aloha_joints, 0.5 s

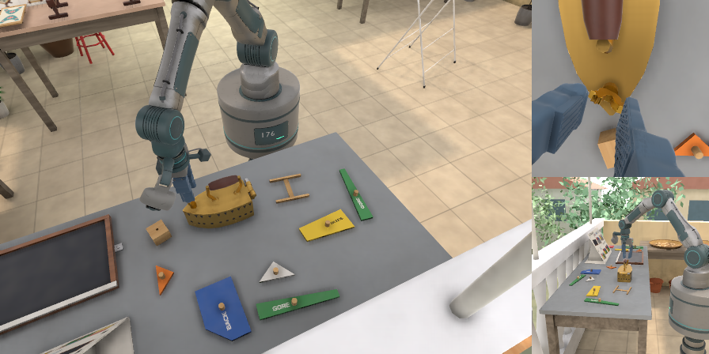R joints 37 37 89 0 55 67, 514 -360 142, -1 1 -100, 97 -24 -1, 29. Torso joints 151. Base. Camera 1075 -297 793, -64 18 -75, 32 95 -4
[0.640, 0.640, 1.552, -0.001, 0.956, 1.172, 0.32, 0.151, 0.000, 0.000, 0.000]

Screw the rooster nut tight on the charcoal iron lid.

[0.626, 0.611, 1.606, 0.000, 0.930, -0.001, 0.32, 0.151, 0.000, 0.000, 0.000]
